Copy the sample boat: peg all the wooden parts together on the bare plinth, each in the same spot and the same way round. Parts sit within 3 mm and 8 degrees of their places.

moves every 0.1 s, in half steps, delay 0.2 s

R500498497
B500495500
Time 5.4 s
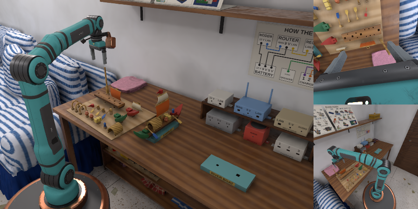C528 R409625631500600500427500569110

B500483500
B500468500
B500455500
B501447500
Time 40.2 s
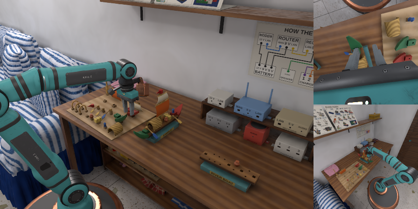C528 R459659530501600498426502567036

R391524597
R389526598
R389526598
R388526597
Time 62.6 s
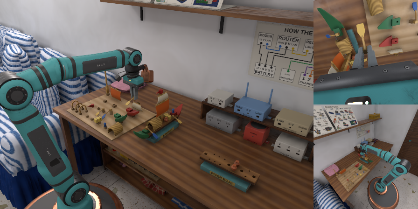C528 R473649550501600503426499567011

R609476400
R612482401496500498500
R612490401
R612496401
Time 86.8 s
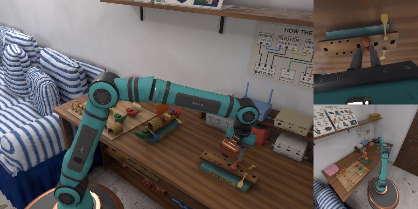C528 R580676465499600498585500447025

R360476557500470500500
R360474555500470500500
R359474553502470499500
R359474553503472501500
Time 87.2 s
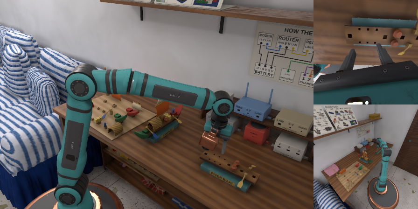C528 R558673475500600497592499462056

R360474554503472501500
R360474554501472502500
R362476556500470500500
R362478558500470500500
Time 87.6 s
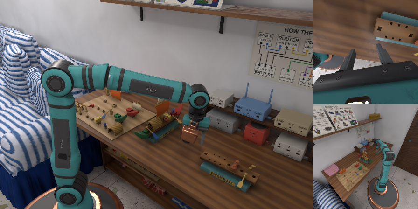C528 R536669483500600498597500477056

R363482562502470500500
R364484563502470502500
R365488567502470502500
R367492571500470502500
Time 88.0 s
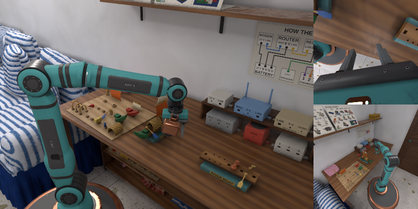C528 R514666493501600498600499493056

R368496575500470500500
R371502578502470500500
R373506583502470500500
R377510586502470502500
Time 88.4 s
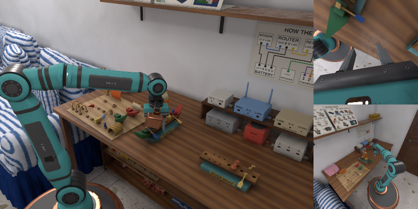C528 R493666505501600498599499510056

R381514588502472502500
R384516591502472502500
R385520593502472500500
R386522596502470501500
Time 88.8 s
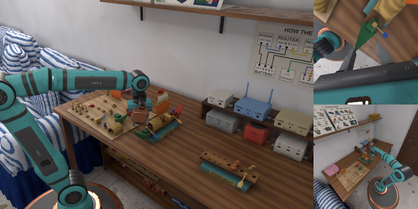C528 R474668519501600498597500526056

R387524597504470501500
R387524598504470501500
R388524597504472501500
R386524596501472503500
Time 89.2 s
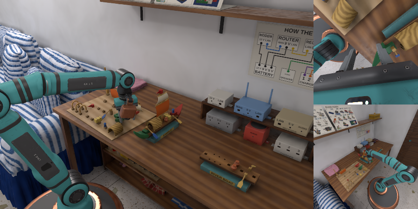C528 R456672534501600499591499542056

R386524597501470503500
R385522597501470503500
R382520595503470502500
R381520592503472502500
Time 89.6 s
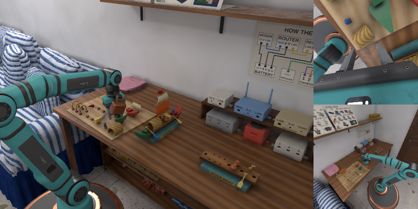C528 R438676550501600499583500556056

R383522586503472502500
R391526577503474502500
R411534561502478501500
R434540542501484501500
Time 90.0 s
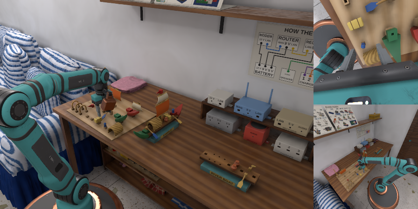C528 R420680563501600500573499568056

R461538526
R480528514
R491516505
hold
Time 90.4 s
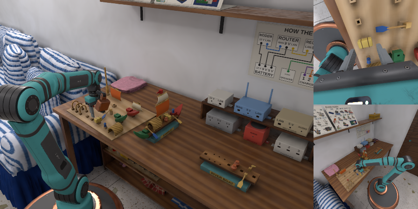C528 R412686569501600500568499573056

hold
hold
hold
hold
hold
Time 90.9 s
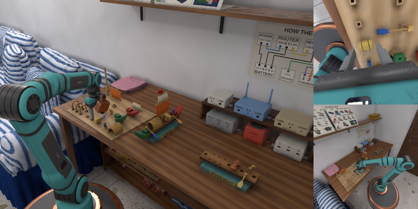C528 R412687569500600500568500573056

R501500499
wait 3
R499516496
R500534494
R502544496
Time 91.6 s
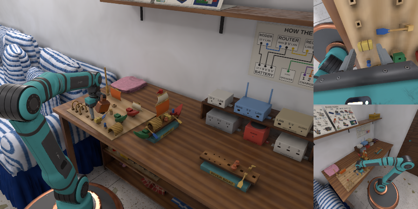C528 R412688569500600500568499573056

R500538497
R499528499
R499518499
R499508499
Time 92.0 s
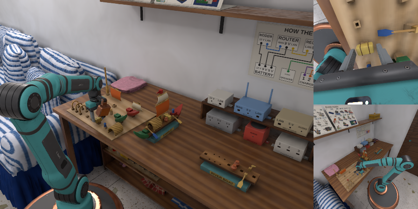C528 R412694569500600500568500573056

hold
hold
R499498499500500500460
R499498499500500500460
